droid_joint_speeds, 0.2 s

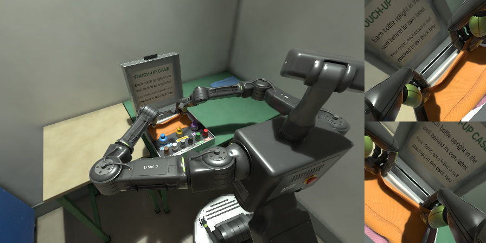R joints 88 -2 -91 79 50 -69 68, 531 157 846, 8 4 -100, 93 35 8, 0, tips 16 43 122, 22 57 125, 4 58 125, -13 54 122, -28 55 110. L joints 75 76 -78 115 58 -57 45, 497 330 845, 8 -2 -100, -100 5 -8, 2, tips 16 -43 122, 20 -57 125, 4 -62 124, -12 -57 121, -28 -58 109. Torso joints 296. Base. Camera -190 411 1497, 69 -25 -68, -34 -94 -1

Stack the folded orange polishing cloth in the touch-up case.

[0.00, 0.00, 0.00, 0.00, 0.00, 0.00, 0.00, 1.00, 0.000, 0.000, 0.000, 0.000, 0.000, 0.000, 0.000, 0.000, 0.000, 0.000, 0.000, 0.000, 0.000, 0.000, 0.000, 0.00, 0.00, 0.00, -0.01, 0.00, 0.00, 0.00, 1.00, 0.000, 0.000, 0.000, 0.000, 0.000, 0.000, 0.000, 0.000, 0.000, 0.000, 0.000, 0.000, 0.000, 0.000, 0.000, 0.000, 0.000, 0.000, 0.00]
